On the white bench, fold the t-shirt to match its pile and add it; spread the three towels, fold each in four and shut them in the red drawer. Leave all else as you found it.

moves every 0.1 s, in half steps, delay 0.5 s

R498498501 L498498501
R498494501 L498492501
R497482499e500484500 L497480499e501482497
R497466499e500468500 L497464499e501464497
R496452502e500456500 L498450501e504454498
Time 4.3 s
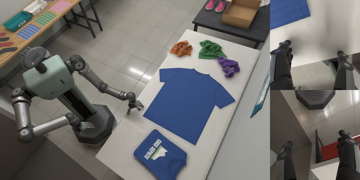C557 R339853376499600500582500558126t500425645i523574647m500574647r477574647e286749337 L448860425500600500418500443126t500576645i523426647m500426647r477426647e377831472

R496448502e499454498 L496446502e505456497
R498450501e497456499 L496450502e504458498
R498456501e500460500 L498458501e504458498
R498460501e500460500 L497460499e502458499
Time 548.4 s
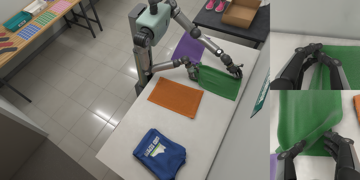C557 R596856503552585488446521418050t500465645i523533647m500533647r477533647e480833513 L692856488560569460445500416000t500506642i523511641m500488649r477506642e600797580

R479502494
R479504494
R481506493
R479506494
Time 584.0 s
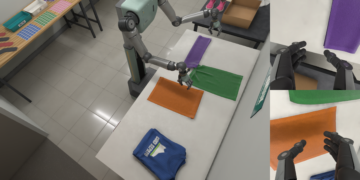C557 R563831459520597487580476444050t500465645i523533647m500533647r477533647e483799521 L662834615521597487418525551051t500535645i523467647m500466647r477467647e562794628

L498498501
hold
hold
hold
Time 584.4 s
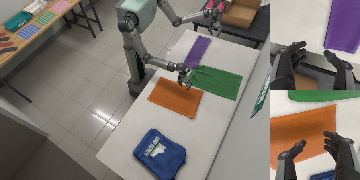C557 R562831458520597487579476444050t500465645i523533647m500533647r477533647e482799520 L662835615521597487418525551051t500535645i523467647m500466647r477467647e562794627

L495500503498492501500
L492502506499486503500
L490502507498482504500
L491502508498478504500
L491504508498476504500
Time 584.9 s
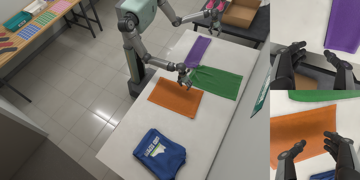C557 R562831458520597487579476444050t500465645i523533647m500533647r477533647e482799520 L662835615521597487418525551051t500535645i523467647m500466647r477467647e562794627

L490504510498474504500
L488506511497472507500
L488506511497470507500
L488506511499470506500
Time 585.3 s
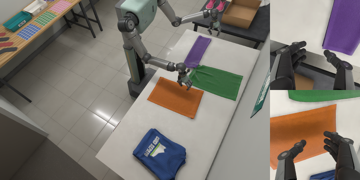C557 R562831458520597487579476444050t500465645i523533647m500533647r477533647e482799520 L661835616520597488412523542051t500535645i523467647m500466647r477467647e561795627

L486506512497468507500
L486506512497464507500
L486508512496464505500
L487508513497464507500
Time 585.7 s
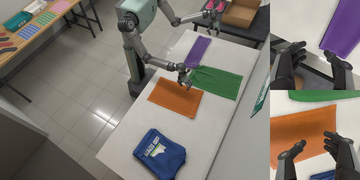C557 R562831458520597487579476444050t500465645i523533647m500533647r477533647e482799520 L659837618518598490405520522051t500535645i523467647m500466647r477467647e560796629

L487506513496464508500
L486506515497464507500
L485508513497464507500
L485508513497464507500
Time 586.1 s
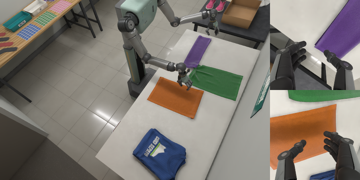C557 R562831458520597487579476444050t500465645i523533647m500533647r477533647e482799520 L657839621515599492401515497051t500535645i523467647m500466647r477467647e558797630

L486508512497464507500
L487508513497466507500
L487506513497468507500
L489506512497468507500
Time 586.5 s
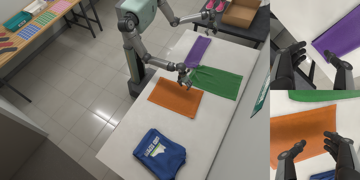C557 R562831458520597487579476444050t500465645i523533647m500533647r477533647e482799520 L654841624512599493406509466051t500535645i523467647m500466647r477467647e557797632

L488506511496468505500
L488504511496472505500
L490504510498474504500
L491504508499476506500
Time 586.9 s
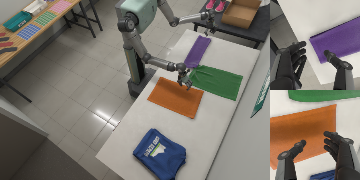C557 R562831458520597487579476444050t500465645i523533647m500533647r477533647e482799520 L652843627508599493418503443051t500535645i523467647m500466647r477467647e557798633

L491504508499478506500
L491502508498480504500
L491502508499484503500
L495500503498490501500
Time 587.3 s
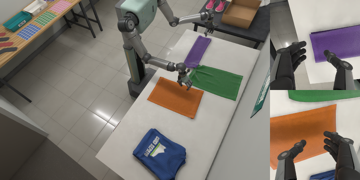C557 R562831458520597487579476444050t500465645i523533647m500533647r477533647e482799520 L650845629506600492430498428051t500535645i523467647m500466647r477467647e556798633

hold
L497498499500500500500
hold
L497500499
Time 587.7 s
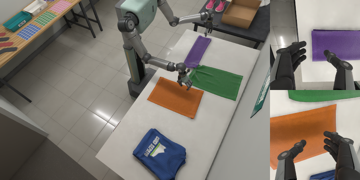C557 R562831458520597487579476444050t500465645i523533647m500533647r477533647e482799520 L648846631503600492444495417051t500535645i523467647m500466647r477467647e556798634

L494508499501500502500
L492516496501500504500
L491524494499500506500
L491528494499502506500
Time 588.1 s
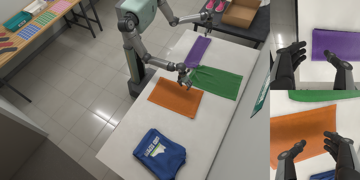C557 R562831458520597487579476444050t500465645i523533647m500533647r477533647e482799520 L648846631503600492445495416051t500535645i523467647m500466647r477467647e556798634

L489530495500502507500
L489530495
L491526494501500504500
L491522494501500504500
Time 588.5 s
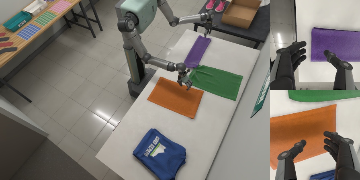C557 R562831458520597487579476444050t500465645i523533647m500533647r477533647e482799520 L647850630500600492446493416051t500535645i523467647m500466647r477467647e557798633

hold
L496502501
hold
hold
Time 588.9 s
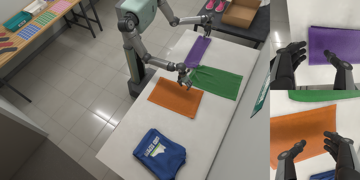C557 R562831458520597487579476444050t500465645i523533647m500533647r477533647e482799520 L645858629495600492445490417051t500535645i523467647m500466647r477467647e557797633

hold
L497500499
hold
L497500499
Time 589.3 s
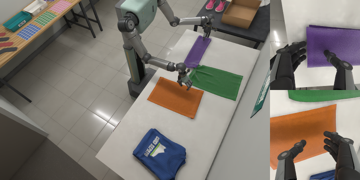C557 R562831458520597487579476444050t500465645i523533647m500533647r477533647e482799520 L645859629495600492445490417051t500535645i523467647m500466647r477467647e557797632

L497500499
hold
L497500499
hold
L497500499
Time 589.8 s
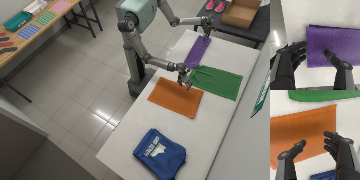C557 R562831458520597487579476444050t500465645i523533647m500533647r477533647e482799520 L645859629494600492445490417051t500535645i523467647m500466647r477467647e557797632

hold
hold
hold
L499498498t500497500i500504500m500504500r500504500
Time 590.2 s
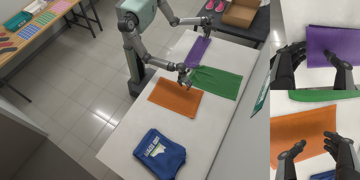C557 R562831458520597487579476444050t500465645i523533647m500533647r477533647e482799520 L645860629495600492445490417051t500535645i523467647m500466647r477467647e557797632

L497500495t500495500i500505500m500505500r500505500
L494500495i500505500m500505500r500505500
L494500495t500495500i500506500m500505500r500505500
L494500495t500495500i500506500m500505500r500505500
L493500493t500495500i500506500m500505500r500505500
L493500493t500495500i500506500m500505500r500505500
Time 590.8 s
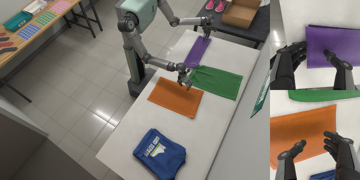C557 R562831458520597487579476444050t500465645i523533647m500533647r477533647e482799520 L645860628495600492445490417047t500533645i523470647m500469647r477469647e557797632

L494500495t500495500i500506500m500505500r500505500
L494500495t500496500i500506500m500505500r500505500
L494500495t500496500i500506500m500505500r500505500
L494500495t500496501i500506500m500505500r500505500
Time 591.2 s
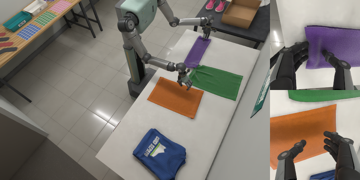C557 R562831458520597487579476444050t500465645i523533647m500533647r477533647e482799520 L644860627495600492445490417036t500528645i523476647m500474647r477475647e556798632

L494500495t500496501i500506500m500505500r500505500
L494502495t500496501i500506500m500506500r500505500
L494502495t500495500i500506500m500506500r500506500
L494502495t500495500i500507500m500506500r500506500
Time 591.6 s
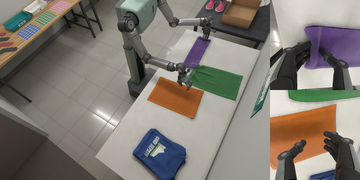C557 R562831458520597487579476444050t500465645i523533647m500533647r477533647e482799520 L643861626495600492445490417025t500522644i523482647m500480647r477480647e556798631

Lt500494500i500507499m500507499r500506500
Li500507499m500507499r500506499
Lt500499500i500507499m500507499r500507499
Li500507499m500507499r500507499
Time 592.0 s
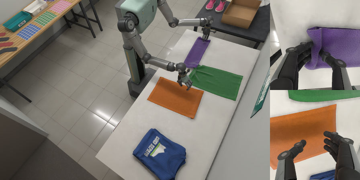C557 R562831458520597487579476444050t500465645i523533647m500533647r477533647e482799520 L642860625495600492445490417016t500518645i523488647m500484647r477485647e555798631

L498502501m500508499
Li500505499m500508499r500506500
Lm500508499r500506500
Lt500496499i500503499m500504498r500502499
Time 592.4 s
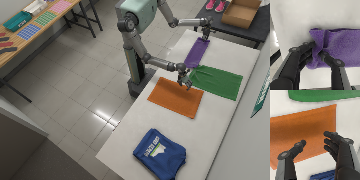C557 R562831458520597487579476444050t500465645i523533647m500533647r477533647e482799520 L642860624495599492445490417011t500517646i523494648m500488648r477491647e555799631

Lt500486495i500507497m500509496r500505497
L496502501t500477490i500512494m500513493r500509494
Lt500472486i500515492m500517492r500513493
hold
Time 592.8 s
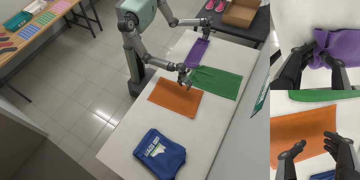C557 R562831458520597487579476444050t500465645i523533647m500533647r477533647e482799520 L642860624495599492445490417010t500519646i523497648m500492649r477496648e555798631

Li500510495r500510495
hold
hold
hold
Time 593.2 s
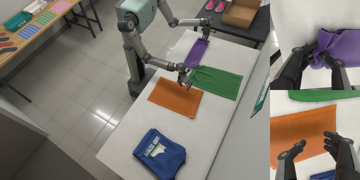C557 R562831458520597487579476444050t500465645i523533647m500533647r477533647e482799520 L642860624495599492445490417007t500516645i523502645m500491648r477499645e555799631

L497488499
L494476499497498499500
L492470496
L492468491496498498500
L491466487496498498500
L489464483496498498500
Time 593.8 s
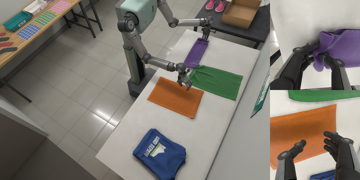C557 R562831458520597487579476444050t500465645i523533647m500533647r477533647e482799520 L642860624495599492445490417007t500515645i523503645m500491648r477500645e555799631

L485462479496500498500
L483462475496498498500
L480464470496498498500
L475464464
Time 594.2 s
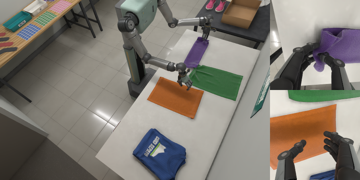C557 R562831458520597487579476444050t500465645i523533647m500533647r477533647e482799520 L641854623496599489446489416007t500515645i523503645m500491648r477500645e553800630

L473464458498498497500
L471464454499498496500
L465468449503498493500
L463468443504498492500t500476488
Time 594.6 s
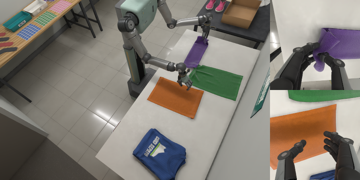C557 R562831458520597487579476444050t500465645i523533647m500533647r477533647e482799520 L638846618498599487447487416006t500515645i523503645m500491648r477500645e549801629

L461472439504498492500
L460474438504500492500
L457478433504500492500
L455482431504498492500
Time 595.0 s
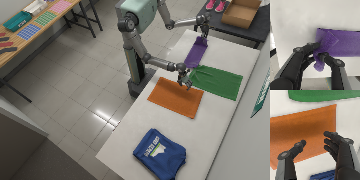C557 R562831458520597487579476444050t500465645i523533647m500533647r477533647e482799520 L632838607502599487448490415006t500515645i523503645m500491648r477500645e545803630

L454488430505498494500
L458492432507498493500
L457496430510500493500
L457498430513500494500
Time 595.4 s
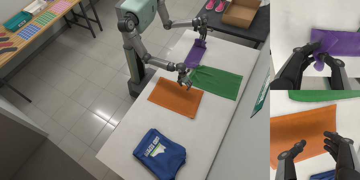C557 R562831458520597487579476444050t500465645i523533647m500533647r477533647e482799520 L624833593508599491448497415006t500515645i523503645m500491648r477500645e541804633

L458502434514498495500
L459504436514498495500
L461508439513498494500
L463514443513500494500
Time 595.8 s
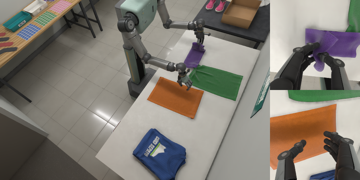C557 R562831458520597487579476444050t500465645i523533647m500533647r477533647e482799520 L616831580513599497449504414006t500514645i523503645m500490648r477500645e544803636

L467518448514500495500
L470520453512498497500
L472522456511498495500
L476524461512498497500
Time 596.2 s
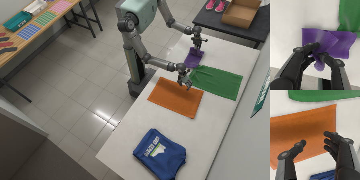C557 R562831458520597487579476444050t500465645i523533647m500533647r477533647e482799520 L606832563518598509451517415006t500514644i523503645m500490649r477500645e552800633

L477526467511498498500
L482526474509498499500
L485528479511498498500
L490526485511498498500
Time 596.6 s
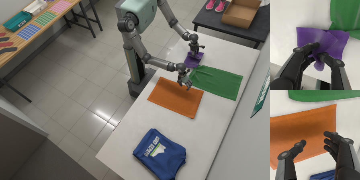C557 R562831458520597487579476444050t500465645i523533647m500533647r477533647e482799520 L601837554521596518452526416006t500514644i523503645m500490649r477499645e556797624

L489528488509498499500
L492528491508498497500
L495528493508498497500
L497524495508498497500
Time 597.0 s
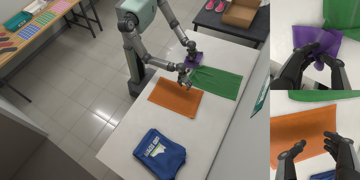C557 R562831458520597487579476444050t500465645i523533647m500533647r477533647e482799520 L596843546523593528454535419006t500513644i523503645m500489649r477499645e556795616

L497514499
hold
L499500503500500500500
hold
